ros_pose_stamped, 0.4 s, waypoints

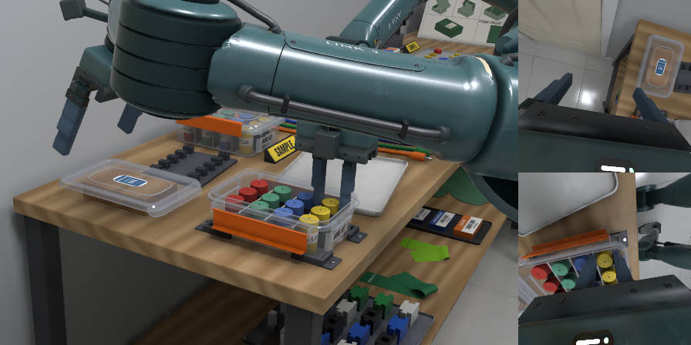R 374 -77 806, -1 1 -100, -100 -1 1, 31. L 593 177 934, 43 5 -90, 4 -100 -4, 110. Base. Camera 3 802 1213, 46 -81 -36, -86 -50 4
right_pose: {position: {x: 0.3745, y: -0.0770, z: 0.8056}, orientation: {x: -0.709, y: 0.705, z: 0.007, w: 0.002}}
right_gripper: {position: 0.0311}
left_pose: {position: {x: 0.5933, y: 0.1772, z: 0.9337}, orientation: {x: -0.975, y: -0.013, z: -0.222, w: 0.024}}
left_gripper: {position: 0.1100}
base: {forward: 0.0000, left: 0.0000, turn_left: 0.000}

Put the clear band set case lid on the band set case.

right_pose: {position: {x: 0.3847, y: -0.0792, z: 0.8508}, orientation: {x: -0.737, y: 0.676, z: -0.008, w: 0.002}}
left_pose: {position: {x: 0.5974, y: 0.1715, z: 0.9250}, orientation: {x: -0.975, y: -0.013, z: -0.221, w: 0.024}}
left_gripper: {position: 0.0880}
base: {forward: -0.0001, left: -0.0001, turn_left: 0.000}
